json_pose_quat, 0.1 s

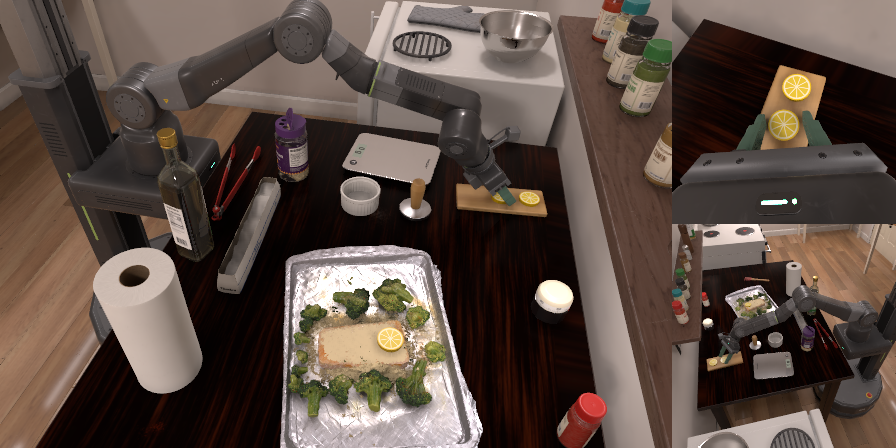R 909 24 32, 56 28 -78, 46 -89 0, 52. Base. Camera 734 -954 786, -16 71 -68, 98 22 0
{"arm": {"position": [0.909, 0.024, 0.032], "rotation": [0.077, -0.917, -0.222, -0.322], "gripper": 0.052}, "base": [0.000, 0.000, 0.000]}

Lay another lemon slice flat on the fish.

{"arm": {"position": [0.909, 0.024, 0.029], "rotation": [0.076, -0.916, -0.222, -0.325], "gripper": 0.049}}
